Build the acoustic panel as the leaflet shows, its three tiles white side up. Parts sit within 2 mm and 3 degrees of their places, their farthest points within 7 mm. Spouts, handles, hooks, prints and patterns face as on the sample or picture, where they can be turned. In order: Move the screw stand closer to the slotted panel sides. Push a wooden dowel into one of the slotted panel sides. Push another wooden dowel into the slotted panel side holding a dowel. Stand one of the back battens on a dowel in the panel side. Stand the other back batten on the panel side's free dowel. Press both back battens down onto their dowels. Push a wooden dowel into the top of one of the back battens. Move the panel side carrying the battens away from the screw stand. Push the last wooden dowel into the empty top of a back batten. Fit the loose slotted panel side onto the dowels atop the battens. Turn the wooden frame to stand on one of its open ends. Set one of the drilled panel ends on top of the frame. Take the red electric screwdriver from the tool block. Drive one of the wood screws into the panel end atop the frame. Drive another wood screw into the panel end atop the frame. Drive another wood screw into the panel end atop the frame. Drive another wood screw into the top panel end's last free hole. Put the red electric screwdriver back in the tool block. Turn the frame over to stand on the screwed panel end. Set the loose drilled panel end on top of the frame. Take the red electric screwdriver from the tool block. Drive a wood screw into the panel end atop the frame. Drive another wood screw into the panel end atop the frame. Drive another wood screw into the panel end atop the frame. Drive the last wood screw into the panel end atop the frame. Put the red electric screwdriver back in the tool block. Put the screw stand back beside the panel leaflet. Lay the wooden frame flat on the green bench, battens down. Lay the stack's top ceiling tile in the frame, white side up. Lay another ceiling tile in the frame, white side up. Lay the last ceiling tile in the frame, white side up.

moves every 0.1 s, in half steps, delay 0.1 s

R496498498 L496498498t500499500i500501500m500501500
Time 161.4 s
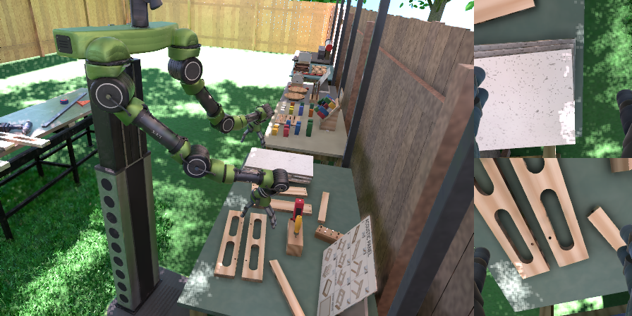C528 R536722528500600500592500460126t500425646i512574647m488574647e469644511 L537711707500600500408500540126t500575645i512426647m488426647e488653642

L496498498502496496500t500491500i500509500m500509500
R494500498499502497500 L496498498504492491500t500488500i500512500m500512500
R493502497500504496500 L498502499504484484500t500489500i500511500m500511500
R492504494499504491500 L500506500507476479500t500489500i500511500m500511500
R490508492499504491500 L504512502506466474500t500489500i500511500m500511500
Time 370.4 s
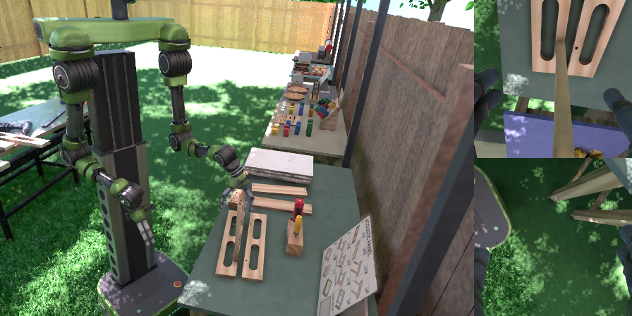C528 R414742515531594484548471417126t500425646i512574647m488574647e334666554 L511711531497596473599501489104t500561646i512440647m488440647e440669613

hold
hold
hold
hold
R500504500 L499502502
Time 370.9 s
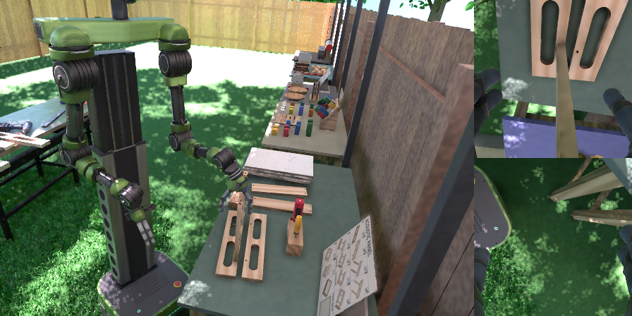C528 R414742516531594484548471417126t500425646i512574647m488574647e334666554 L511712531497597474599500489104t500561646i512440647m488440647e439669613

R500516500e500516500 L499514502e500516500
R499534502e500534500 L499532502e500534500
R497552501e500550500 L497552501e500550500
R497566501e503558499 L497566501e499558502
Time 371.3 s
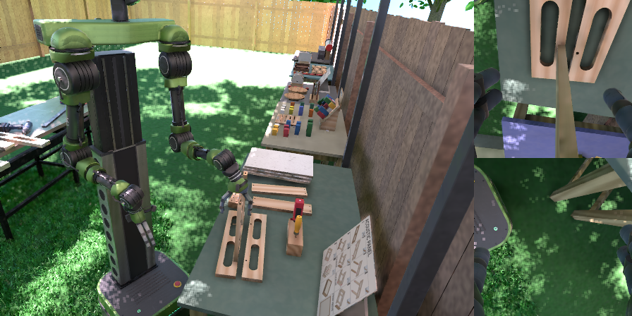C528 R415746516531594484548471417126t500425646i512574647m488574647e334669554 L511716531497597474599500489104t500561646i512440647m488440647e439673613

R497568501e503560499 L497568501e499560502
R499564502e501560498 L499564502e499560502
R499560502e500560500 L499560502e500560500
R499556502e500560500 L499554502e500560500
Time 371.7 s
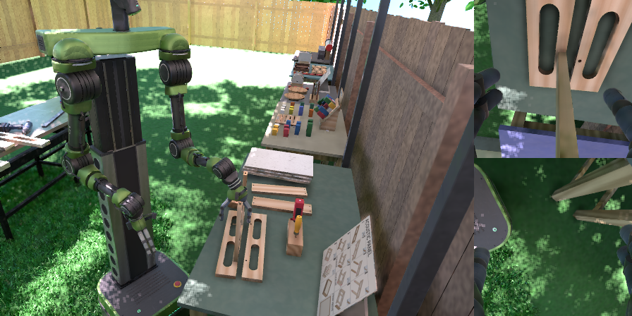C528 R415756515531594484548471417126t500425646i512574647m488574647e335678554 L511726531497597474599500489104t500561646i512440647m488440647e439682613

R499544502e497560501 L499544502e501560498
R497528501
hold
hold
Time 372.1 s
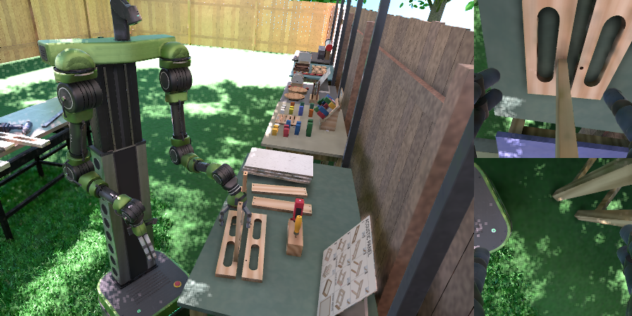C528 R414761516531594484548471417126t500425646i512574647m488574647e334685554 L511732531497597474599500489104t500561646i512440647m488440647e439689613

hold
L497502503
L496508509507500499500
L496518520513500499500
L494540541522500498500
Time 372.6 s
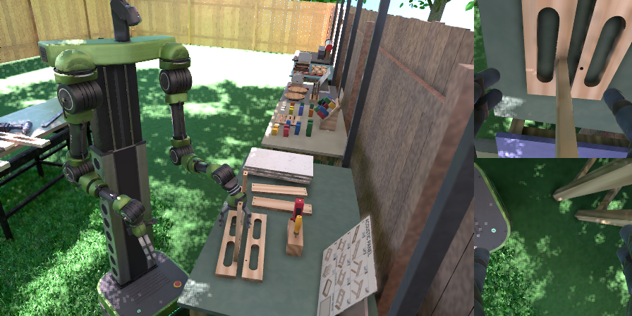C528 R414762516531594484548471417126t500425646i512574647m488574647e334686555 L511733532497597477599500489104t500561646i512440647m488440647e439689613

L491564559529500497500
L490588572532500496500
L489604573530500495500
L492610562525500497500
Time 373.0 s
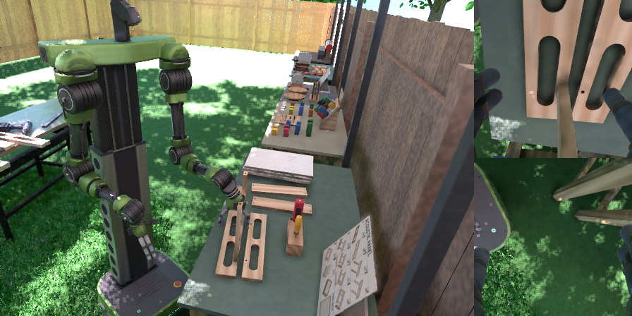C528 R414762515531594484548471417126t500425646i512574647m488574647e334686555 L510742540499599489599500489104t500561646i512440647m488440647e438689615

L492608546519500497500
L495594528512500498500
L496572516
L497546507
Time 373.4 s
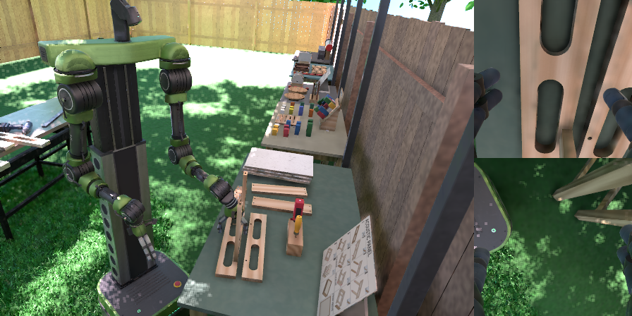C528 R414762516531594484548471417126t500425646i512574647m488574647e334686554 L509758548500600499599500489104t500561646i512440647m488440647e437689615

hold
hold
hold
hold
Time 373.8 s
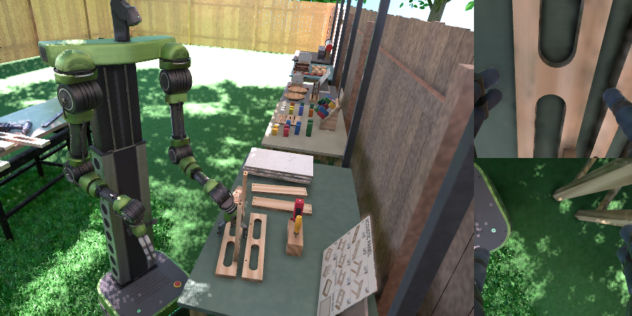C528 R414762516531594484548471417126t500425646i512574647m488574647e334686554 L509762548500600500599500489104t500561646i512440647m488440647e437689615

hold
L500514500
L502530501
L502542501
L501544503
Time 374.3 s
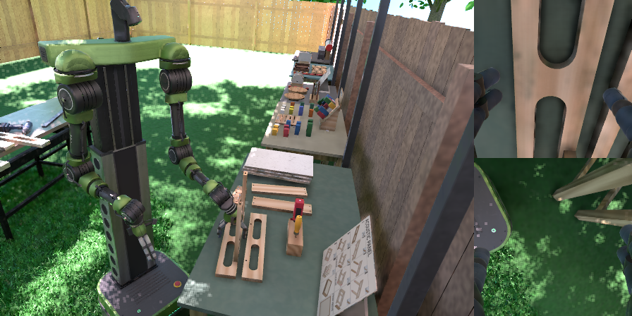C528 R414762515531594484548471417126t500425646i512574647m488574647e334686554 L509765548500600500599500489104t500561646i512440647m488440647e438689614

L499532502
hold
hold
L497502501
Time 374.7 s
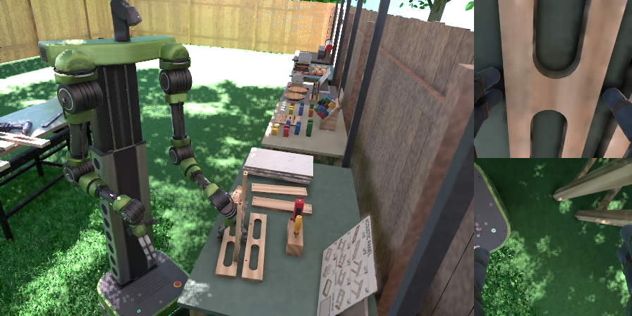C528 R414762515531594484548471417126t500425646i512574647m488574647e334686554 L509770548500600500599500489104t500561646i512440647m488440647e439689614

hold
hold
Lt500497500i500504500m500504500
Lt500489500i500512500m500512500
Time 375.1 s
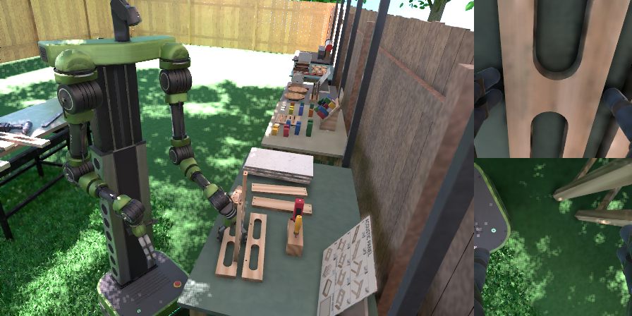C528 R414762515531594484548471417126t500425646i512574647m488574647e334686554 L509770548500600500599500489103t500561646i512441647m488441647e439689614

Lt500489500m500512500
Lt500496500i500501500m500501500
Lt500490500i500508500m500508500
Lt500471497i500522499m500523499
Lt500454489i500537495m500538495
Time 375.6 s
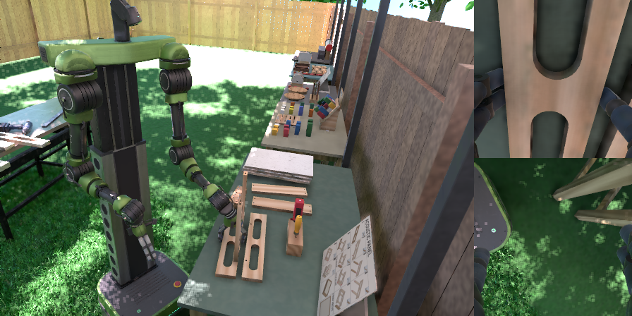C528 R414762515531594484548471417126t500425646i512574647m488574647e334686554 L509770548500600500599500489085t500551646i512449647m488449647e439689613

Lt500453488i500538495m500539494
Li500539493m500540493
Lt500460491i500536495m500537495
Lt500464493i500533496m500533496
Lt500467494i500530497m500531497
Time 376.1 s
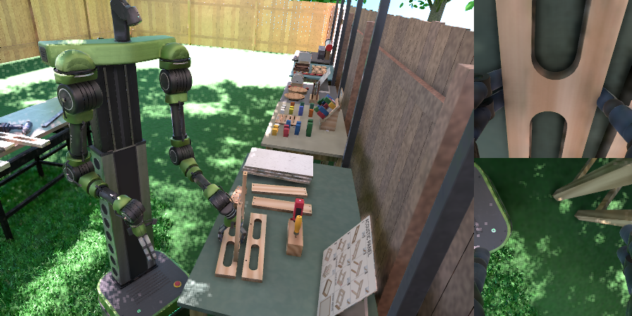C528 R414762516531594484548471417126t500425646i512574647m488574647e334686555 L509770548499600500599501489083t500549645i512450646m488450646e439689613

Lt500469495i500528497m500529497
Lt500470495m500528497
Lt500470496i500526498m500527498
Lt500471496m500526498
L499490502t500472496i500525498
L499482502
L500474500
L500468500t500472497i500524498m500525498
L500468500
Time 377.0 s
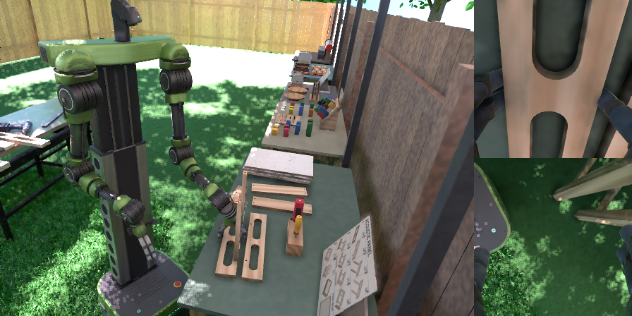C528 R415762515531594484548471417126t500425646i512574647m488574647e334686555 L509768548500600500599500489083t500550645i512450646m488450647e438689614

L497466501
L498474499
L498480499
hold
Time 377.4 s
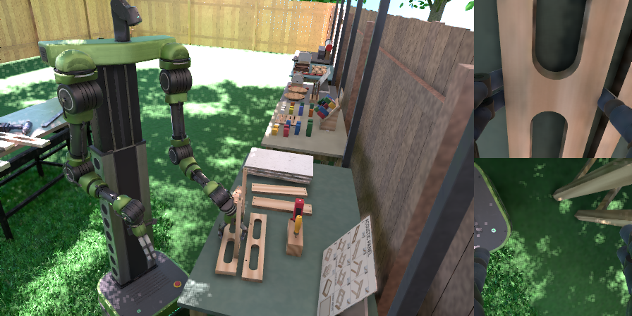C528 R414762516531594484548471417126t500425646i512574647m488574647e334686555 L509764548500600500599500489083t500550645i512450646m488450647e438689615

hold
hold
L499496502
L498496499
L493496484
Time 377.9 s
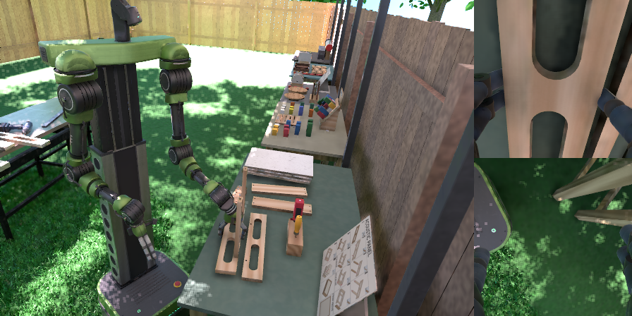C528 R414762516531594484548471417126t500425646i512574647m488574647e334686555 L509764548500600500599500489083t500550645i512450646m488450647e438689615

L488494467500502500500
L482494449
L479494440
L477496434500504500500
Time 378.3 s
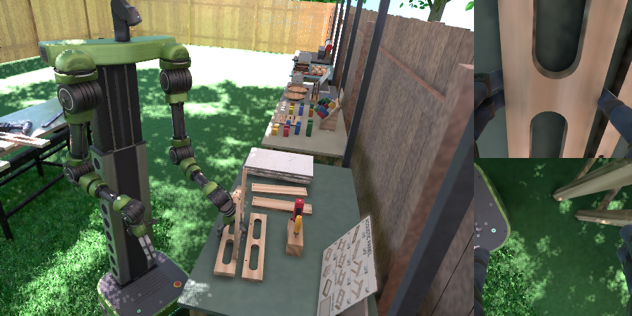C528 R414762516531594484548471417126t500425646i512574647m488574647e334686555 L507764542499600500599501488083t500550645i512450646m488450646e440689612

L477496434
L476494432
L476494432
L476494432498502499500
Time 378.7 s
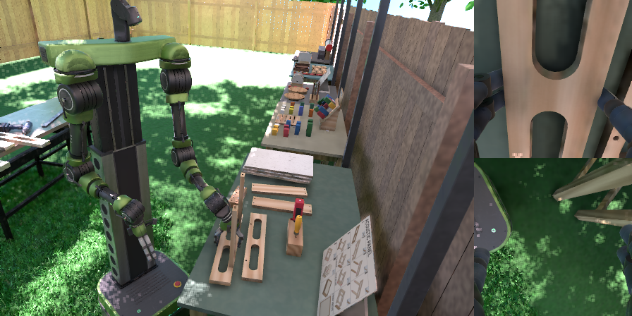C528 R414762515531594484548471417126t500425646i512574647m488574647e334686555 L504764530499600500599501487083t500550645i512450646m488450647e442688605

L476494432500504500500
L475494434
L476494432
L475496434498502499500
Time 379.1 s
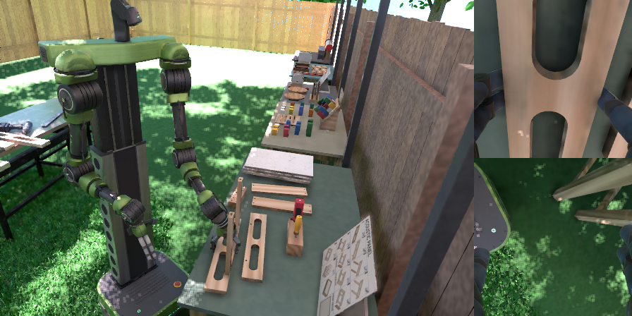C528 R414762515531594484548471417126t500425646i512574647m488574647e334686555 L501764521499600500599501485083t500550645i512450646m488450647e445686598

L478500437498502499500
L483514447
L487526462500502500500
L491532479500502500500
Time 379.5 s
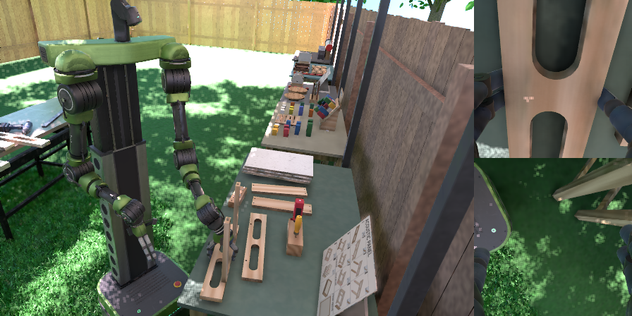C528 R414762515531594484548471417126t500425646i512574647m488574647e334686555 L498766512499600500599501485083t500550645i512450646m488450647e447684590

L496526490
L497516497
hold
hold
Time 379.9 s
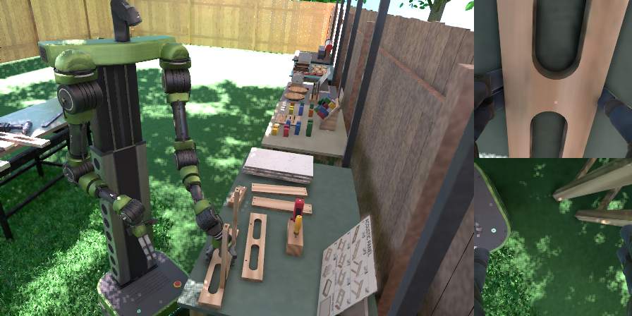C528 R414762515531594484548471417126t500425646i512574647m488574647e334685555 L498770511499600500599501484083t500550645i512450646m488450647e448682587

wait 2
L499500502t500485500i500512500m500513500
Lt500501500i500500501m500500501
Lt500502500i500499500m500499500
Lt500502500i500497500m500497500
Lt500503500i500497500m500497500
Lt500508500i500492500m500492500
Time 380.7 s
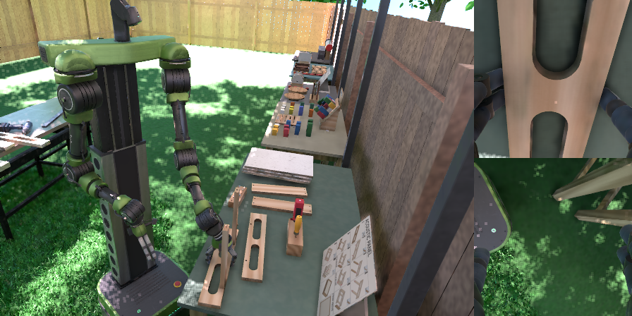C528 R414762515531594484548471417126t500425646i512574647m488574647e334686555 L498770511499600500599501484088t500553645i512447647m488447647e448682587

Lt500509500i500490500m500489500
Li500490499m500489499
Lt500503500i500496500
Li500501500m500501500
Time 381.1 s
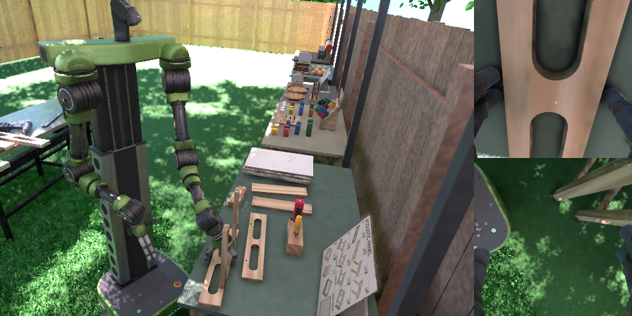C528 R414762515531594484548471417126t500425646i512574647m488574647e334686555 L498770511499600500599501484107t500561645i512437646m488437646e448682587

Li500503500m500504500
hold
hold
hold
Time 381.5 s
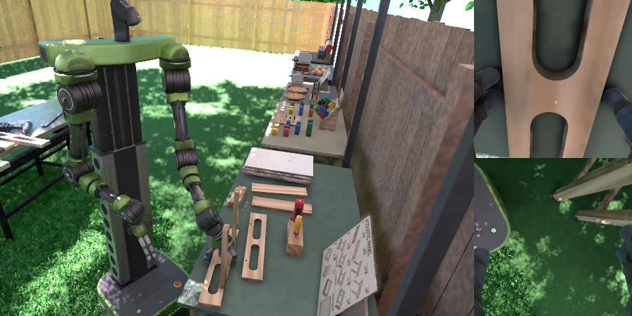C528 R414762515531594484548471417126t500425646i512574647m488574647e334686555 L498770511499600500599501484105t500561645i512440646m488440646e448682587

L499480502
L497462503
L491444507499498502500
L480440518499494502500
L461448542499482502500
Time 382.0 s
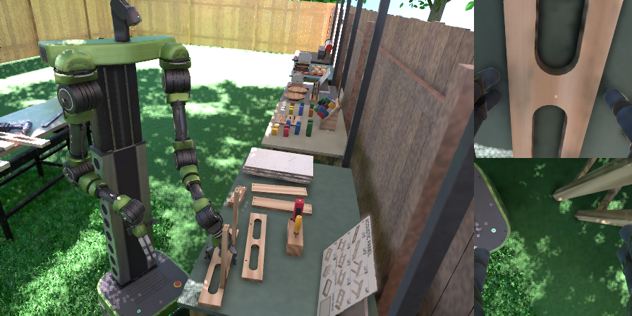C528 R414762515531594484548471417126t500425646i512574647m488574647e334686555 L497765511499600500599501484105t500562645i512440646m488440646e446684591

L442462571498470504500
L436472597498460504500
L443474613498454504500
L461474620499450502500
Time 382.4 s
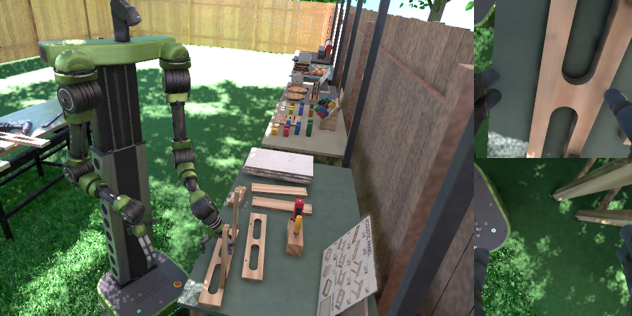C528 R414762515531594484548471417126t500425646i512574647m488574647e334686555 L489759521498600498600502499105t500562645i512440646m488440646e440688603

L478472621499448502500
L497470622499448502500
L511468619502448501500
L524468620502448501500
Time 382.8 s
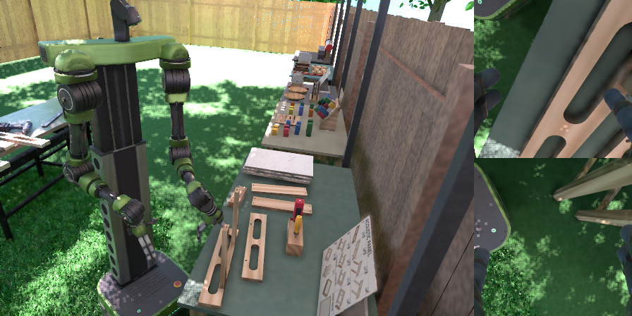C528 R414762515531594484548471417126t500425646i512574647m488574647e334686554 L486754542497600497596503529105t500562645i512440646m488440646e435690616

L537466619503448499500
L548466619503448499500
L562468618504448500500
L572474618504448500500
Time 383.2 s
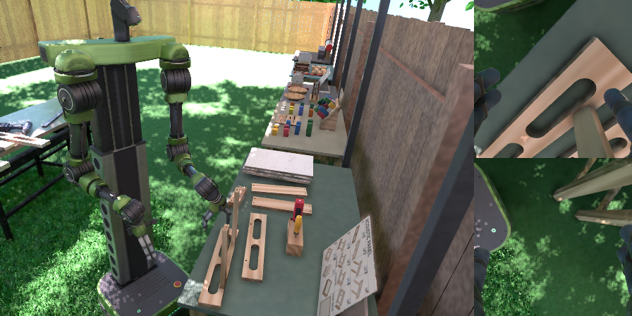C528 R414762516531594484548471417126t500425646i512574647m488574647e334686554 L492750557498600497586503551105t500562645i512440646m488440646e431690623

L582482616505448498500
L583500608505452498500
L580518594505458498500
L561536566505470498500
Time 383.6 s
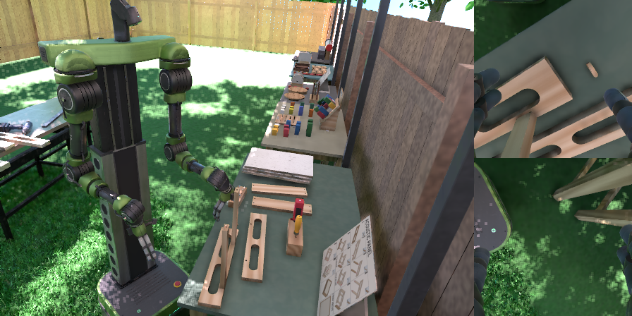C528 R414762516531594484548471417126t500425646i512574647m488574647e334686554 L504748574499600498570502572105t500562645i512440646m488440646e431690623

L541542543
L519534521
L507520509
hold
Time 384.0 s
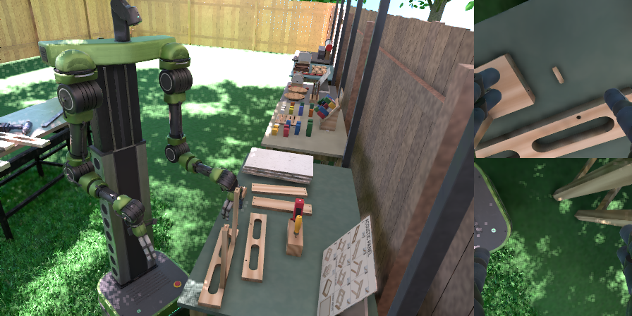C528 R414762516531594484548471417126t500425646i512574647m488574647e334686554 L510754581499600500562500578105t500562645i512440646m488440646e432690621

hold
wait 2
Lt500502501i500498501m500498501
Lt500506501i500493501m500494501
Lt500511501i500489501m500489501
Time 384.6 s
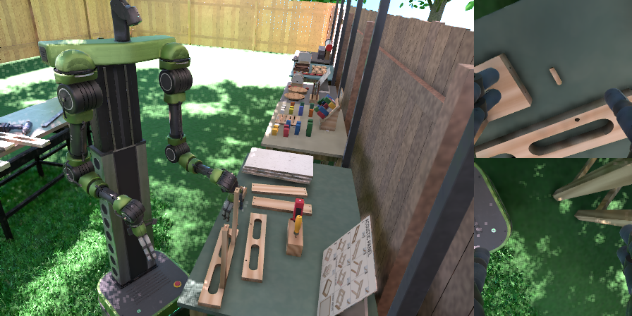C528 R414762516531594484548471417126t500425646i512574647m488574647e334686554 L511754581500600500562500578113t500566646i512435647m488435647e433690621

Lt500511500i500489500m500489500
Li500493499
Lt500503499
hold
hold
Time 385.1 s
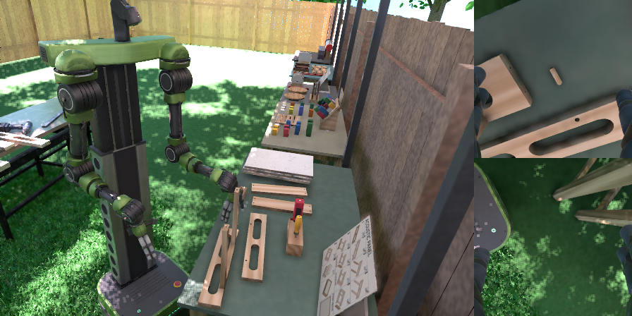C528 R414762516531594484548471417126t500425646i512574647m488574647e334686554 L510754581500600500562500578126t500575645i512426646m488426647e433690621

L499500502t500496500i500504500m500504500
L499502502t500488500i500512500m500512500
L499504502500498500500t500488500i500512500
L497506501t500489499i500511499m500510499
L497506501t500489500i500511500m500510500
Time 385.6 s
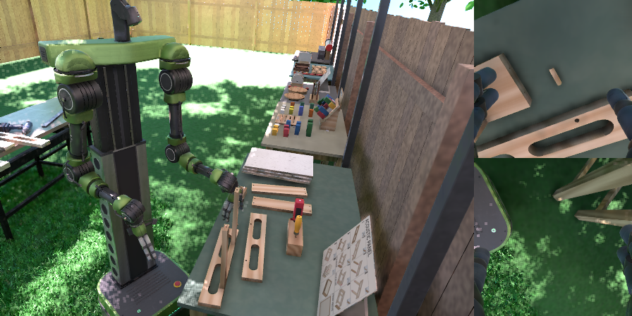C528 R414762516531594484548471417126t500425646i512574647m488574647e334686554 L511755581500600500562500579106t500562646i512439647m488438647e433690621

L497506501t500488500i500512500m500511500
Lt500488500i500512500m500511500
L499504502t500488498i500512498m500511500
L500504500t500488493i500512493m500511496
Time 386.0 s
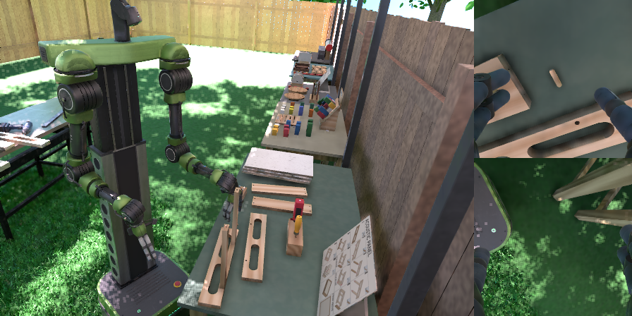C528 R414762516531594484548471417126t500425646i512574647m488574647e334686554 L510756581500600500562500579078t500548645i512453646m488451647e433690621

L499506502t500487487i500513487m500511491
Lt500488486i500512486m500513485
L497506501t500489490i500510490m500511487
L497506501t500489495i500510496m500510492
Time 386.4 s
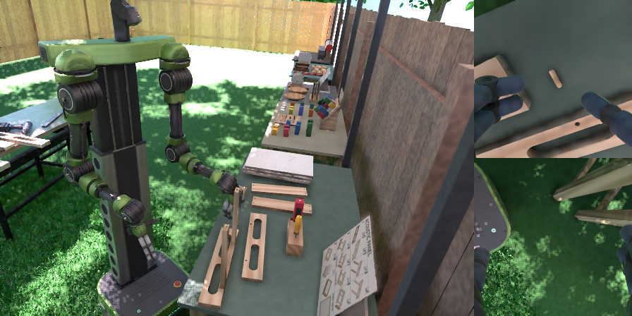C528 R414762516531594484548471417126t500425646i512574647m488574647e334686554 L510757581500600500562500579046t500532631i512470632m488468633e433690621

L497506501t500490498i500510499m500510497
L499504502498498499500t500495500i500505500m500511500
L499504502t500495500i500505500m500505500
L499504502t500496500i500504500m500505500
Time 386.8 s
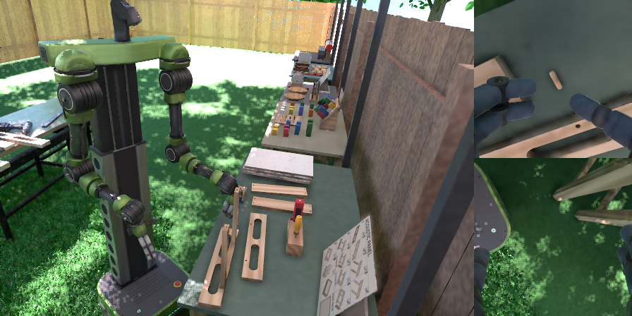C528 R414762516531594484548471417126t500425646i512574647m488574647e334686554 L510758581500600500561500579027t500522629i512478631m488479631e433690621

L497506501t500493497i500506498m500504498
Lt500498500i500502500m500503500
L497506501t500493497i500505498m500506498
Lt500501502i500500501m500500501
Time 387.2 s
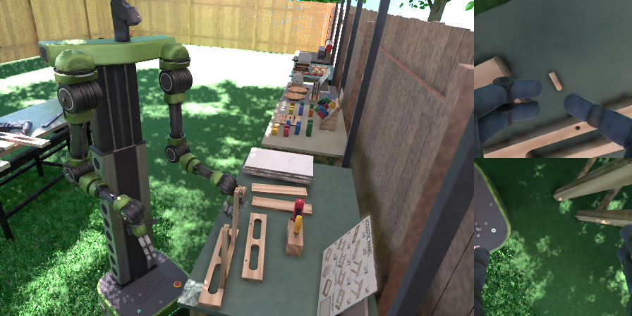C528 R414762516531594484548471417126t500425646i512574647m488574647e334686554 L510759581500600499561500579018t500518628i512482630m488482630e433690621

L499506502i500499501
hold
L499506502
Lt500501500
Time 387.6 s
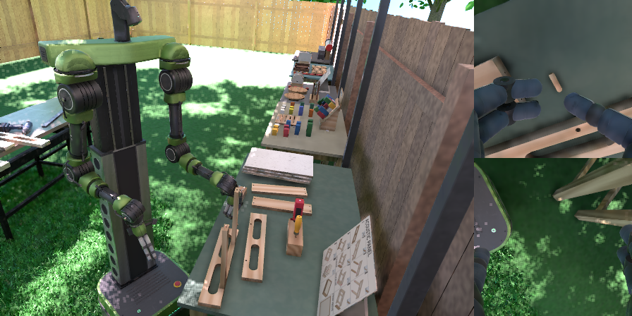C528 R414762516531594484548471417126t500425646i512574647m488574647e334686554 L510760581500600499561500579020t500519630i512482631m488482631e433690621

L498506499
L498504499
L498506499
L499504502
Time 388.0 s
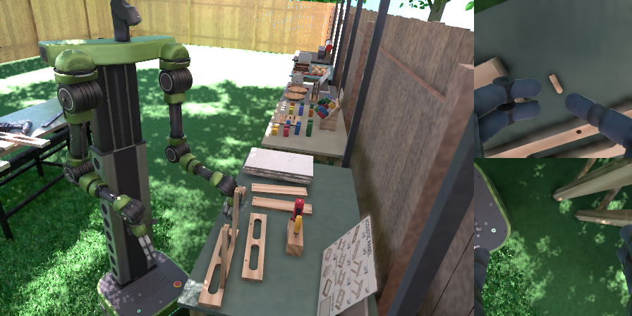C528 R414762516531594484548471417126t500425646i512574647m488574647e334686554 L510761581500600500561500579021t500520630i512482631m488482631e433690620

L499506502500498500500
L499506502
L497510501
L497512501
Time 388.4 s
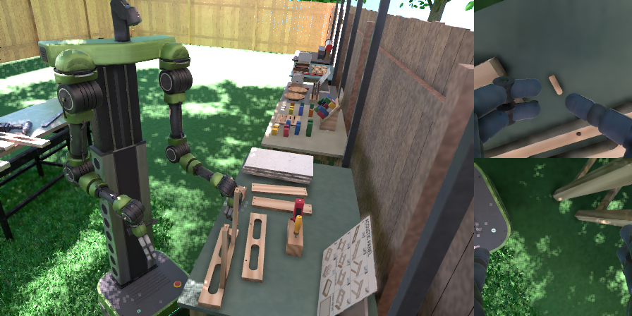C528 R414762516531594484548471417126t500425646i512574647m488574647e334686554 L510762581500600500560500580021t500520630i512482631m488482631e433690620

L497516501
L499518502
L499520502
L499522502
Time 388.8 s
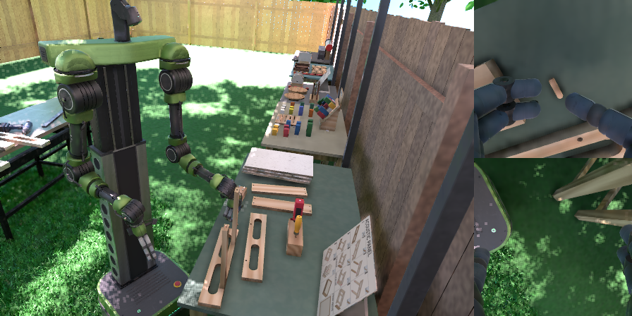C528 R414762516531594484548471417126t500425646i512574647m488574647e334686554 L510764581500600500560500580021t500520630i512482631m488482631e434690620

L497522501
L497520501
L497518501
L500514500
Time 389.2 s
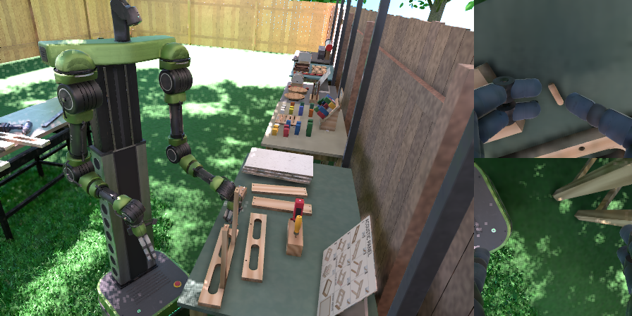C528 R414762516531594484548471417126t500425646i512574647m488574647e334686554 L510768581500600500560500580021t500520630i512482631m488482631e434690619

L500512500
hold
hold
hold
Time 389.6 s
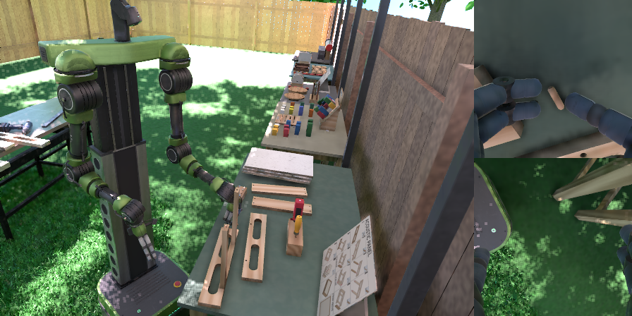C528 R414762516531594484548471417126t500425646i512574647m488574647e334686554 L510769581500600500560500580021t500520630i512482631m488482631e435690619

hold
L497506501
L497516501501502498500
L497522501
L499524502
L499520502
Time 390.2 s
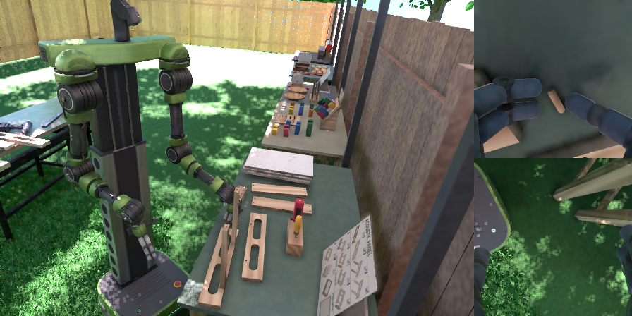C528 R414762516531594484548471417126t500425646i512574647m488574647e334686554 L510772581500600500561500579021t500520630i512482631m488482631e435690619

L499516502
hold
hold
hold
